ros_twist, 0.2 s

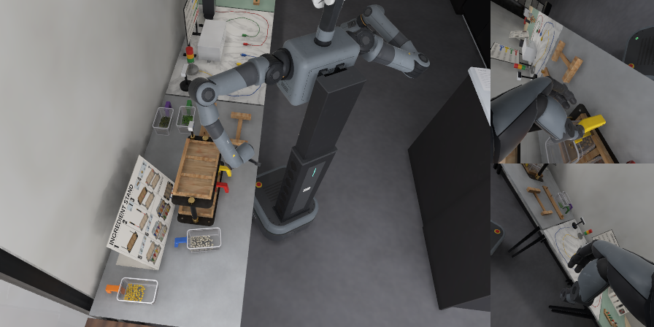R 329 -398 380, 29 -11 -95, 33 94 0, 44, tips 16 16 124, 26 77 125, 6 77 124, -13 41 66. L 8 403 118, 7 41 -91, -85 50 16, 44, tips 17 -16 123, 26 -77 124, 6 -77 125, -15 -77 121. Base. Camera -784 790 1462, 47 -28 -84, -44 -90 5

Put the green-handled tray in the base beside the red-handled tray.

right_twist: {linear: {x: 0.000, y: 0.000, z: 0.000}, angular: {x: 0.00, y: 0.00, z: 0.00}}
right_gripper: {position: 0.044}
right_thumb: {thumb_x: 0.000, thumb_y: 0.000, thumb_z: 0.000}
right_index: {index_x: 0.000, index_y: 0.000, index_z: 0.000}
right_middle: {middle_x: 0.000, middle_y: 0.000, middle_z: 0.000}
right_ring: {ring_x: 0.000, ring_y: 0.000, ring_z: 0.000}
left_twist: {linear: {x: 0.149, y: -0.084, z: -0.001}, angular: {x: -0.04, y: 0.01, z: 0.22}}
left_gripper: {position: 0.044}
left_thumb: {thumb_x: 0.000, thumb_y: 0.000, thumb_z: 0.000}
left_index: {index_x: 0.000, index_y: 0.000, index_z: 0.000}
left_middle: {middle_x: 0.000, middle_y: 0.000, middle_z: 0.000}
left_ring: {ring_x: 0.000, ring_y: 0.000, ring_z: 0.000}
cmd_vel: {linear: {x: 0.000, y: 0.000}, angular: {z: 0.00}}
